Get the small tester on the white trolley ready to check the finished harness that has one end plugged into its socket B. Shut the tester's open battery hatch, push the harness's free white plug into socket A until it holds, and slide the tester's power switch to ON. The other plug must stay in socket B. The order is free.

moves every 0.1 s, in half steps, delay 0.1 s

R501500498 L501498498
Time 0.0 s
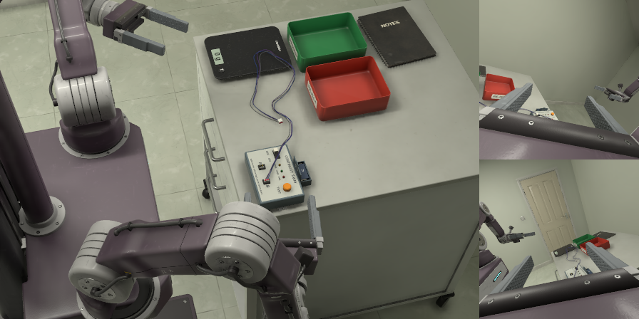C553 R518783441496507600599511503110e502718379 L462781547592507461464473410110e408721542

R501504498 L501504498
R499516498e500516500 L501516498e500516500
R499530498e498532499 L499530498e501532498
R500544500e500544500 L498542499e500544500
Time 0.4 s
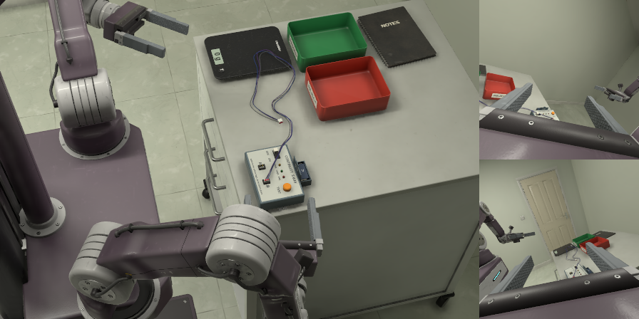C553 R518786441496507600599511503110e502719378 L462784546592507461464473410110e408723543

R500552500e506552500 L500552500e498552506
R501550498e504548499 L501550498e499548504
R501544498e502544499 L501544498e500544500
R499540498e500540500 L499538498e501540498
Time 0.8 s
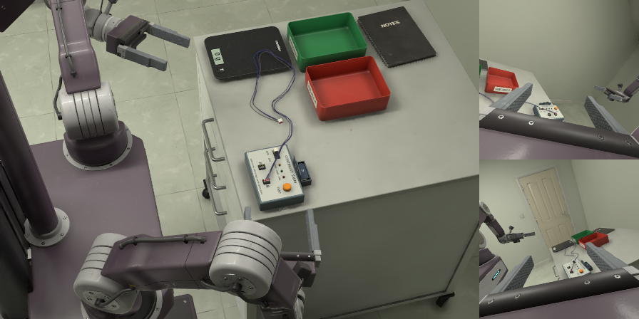C553 R518796441496507600599511503110e503730378 L462794547592507461464473410110e407733543

R499540498e500540500 L499538498e500540500
R501538498e500540500 L501538498e500538500
R501536498e500538500 L500536500e500538500
R500534500e498536501 L500534500e501536498
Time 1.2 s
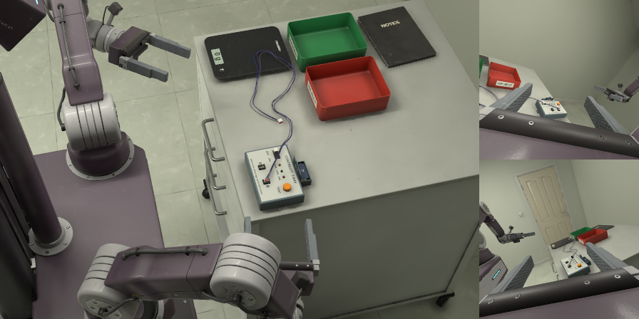C553 R518806441496507600599511503110e503740378 L462804547592507461464473410110e407744543

R498526499e491530501 L501526498e502530492
R499512498
L499500498
hold
